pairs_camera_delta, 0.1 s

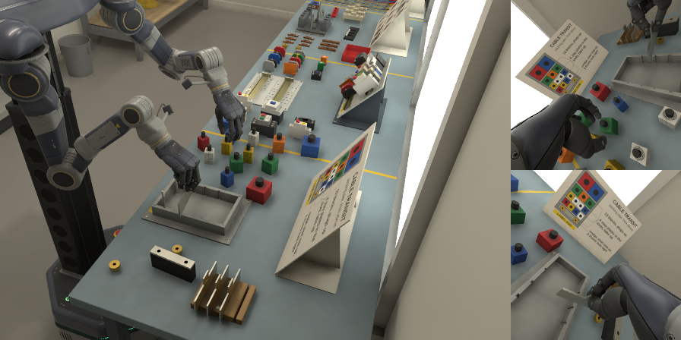R -185 40 1224, -2 83 56, 94 20 -27, 0, tips 14 37 125, 23 50 126, 6 53 124, -10 43 56, -22 42 51. L -89 -113 1439, -5 77 63, -65 -51 57, 32, tips 15 -23 124, 24 -70 125, 6 -71 125, -10 -40 66, -21 -39 60. Base. Camera 960, 5 -77 -63

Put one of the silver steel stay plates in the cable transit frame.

R: position x=-20 y=-15 z=+30 rotation rx=-0.2 ry=-0.3 rz=+0.4 thumb thumb_x=+3 thumb_y=+12 thumb_z=-4 index index_x=+0 index_y=-1 index_z=-1 middle middle_x=+0 middle_y=-4 middle_z=-2 ring ring_x=+0 ring_y=+0 ring_z=-1 little little_x=+1 little_y=-1 little_z=+1 | L: position x=+0 y=+0 z=+0 grip=+1 thumb thumb_x=+0 thumb_y=+0 thumb_z=+0 index index_x=+0 index_y=+0 index_z=+0 middle middle_x=+0 middle_y=+0 middle_z=+0 ring ring_x=+0 ring_y=+0 ring_z=+0 little little_x=+0 little_y=+0 little_z=+0 | base forward=+0 left=+0 turn_left=+0.0
